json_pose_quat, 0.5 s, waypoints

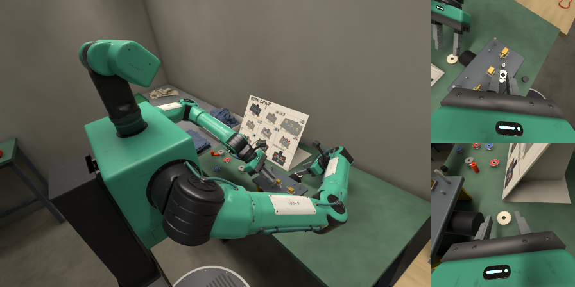R 694 -21 52, -18 73 -66, 97 24 1, 51. L 485 -32 142, 30 -61 -74, -90 -44 0, 15. Base. Camera -4 -575 851, 37 74 -56, 82 -54 -18
{"right": {"position": [0.694, -0.021, 0.052], "rotation": [0.326, -0.558, -0.718, -0.257], "gripper": 0.051}, "left": {"position": [0.485, -0.032, 0.142], "rotation": [0.192, 0.792, -0.492, 0.306], "gripper": 0.015}, "base": [0.000, 0.000, 0.000]}

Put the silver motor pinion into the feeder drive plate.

{"left": {"position": [0.486, -0.031, 0.140], "rotation": [0.185, 0.799, -0.485, 0.304], "gripper": 0.009}}
